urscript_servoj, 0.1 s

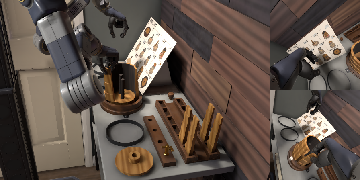R joints 59 38 -135 125 -10 -64 53, 290 16 194, 13 11 -99, 76 62 17, 4, tips 16 35 125, 25 53 126, 6 56 125, -10 43 56, -22 42 51. L joints 34 -3 -14 129 9 -90 -13, 379 271 251, 0 0 -100, -100 -9 0, 24, tips 15 -27 125, 24 -66 126, 6 -66 125, -10 -40 66, -22 -39 60. Torso joints 789. Base. Camera 149 -1027 703, 21 84 -50, 97 -23 3
servoj([1.0254, 0.6652, -2.3527, 2.1769, -0.1701, -1.1138, 0.9312]) # right
rq_move(243) # right
set_thumb([0.016, 0.035, 0.125]) # right
set_index([0.025, 0.053, 0.126]) # right
set_middle([0.006, 0.056, 0.125]) # right
set_ring([-0.010, 0.043, 0.056]) # right
set_little([-0.022, 0.042, 0.051]) # right
servoj([0.6019, -0.0526, -0.2463, 2.2597, 0.1500, -1.5770, -0.2241]) # left
rq_move(191) # left
set_thumb([0.015, -0.027, 0.125]) # left
set_index([0.024, -0.066, 0.126]) # left
set_middle([0.006, -0.066, 0.125]) # left
set_ring([-0.010, -0.040, 0.066]) # left
set_little([-0.022, -0.039, 0.060]) # left
set_torso([0.789])
set_base([0.000, 0.000, 0.0000])

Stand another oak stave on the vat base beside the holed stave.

servoj([1.0253, 0.6514, -2.3559, 2.1741, -0.1837, -1.1280, 0.9385]) # right
rq_move(255) # right
set_thumb([0.019, 0.054, 0.118]) # right
set_index([0.022, 0.043, 0.122]) # right
set_middle([0.006, 0.048, 0.121]) # right
set_little([-0.021, 0.041, 0.051]) # right
rq_move(190) # left
set_little([-0.021, -0.039, 0.059]) # left
